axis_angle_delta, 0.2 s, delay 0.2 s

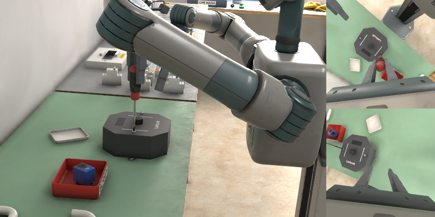R 416 -294 976, 24 33 -91, 15 -94 -31, 58. L 462 -23 1085, 0 1 -100, -71 70 0, 28. Base. Camera 277 1380 1512, 7 -94 -34, -99 -9 5

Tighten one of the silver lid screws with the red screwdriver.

right position: 0.0 0.0 0.0
left position: 0.0 0.1 -0.2; rotation: -0.01 0.00 -1.00 61.7; gripper: 0.0
base: 0.0 0.0 0.0
